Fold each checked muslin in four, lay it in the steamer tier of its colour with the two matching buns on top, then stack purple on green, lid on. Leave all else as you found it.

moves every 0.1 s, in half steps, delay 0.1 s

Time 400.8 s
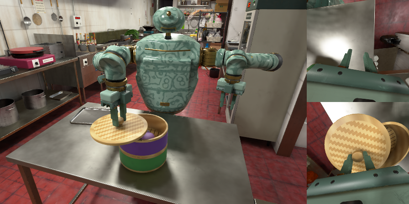C525 R475585387500600501546500589032e451543454 L587594441500600500581500442035e648548478

R527494489
hold
hold
hold
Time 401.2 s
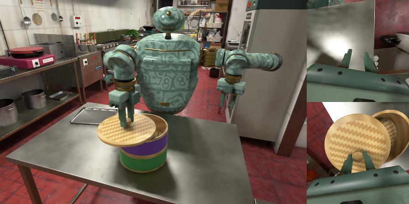C525 R479584385500600500546500589032e458542453 L586594441500600500581500442035e648548478

R512498519
R522498539
R527500554501500499500
R532502562
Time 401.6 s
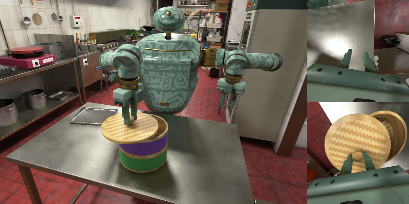C525 R483584392500600499547501588032e448544454 L586594441500600500581500442035e648548478

R536502567
R534502564
R525504548
R515510532
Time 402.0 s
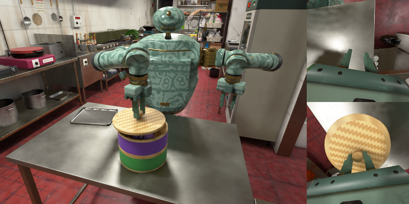C525 R489585404500600500547500589032e440545456 L586594441500600500581500442035e648548478

R508516517
R504518507
R500518503
R501516501
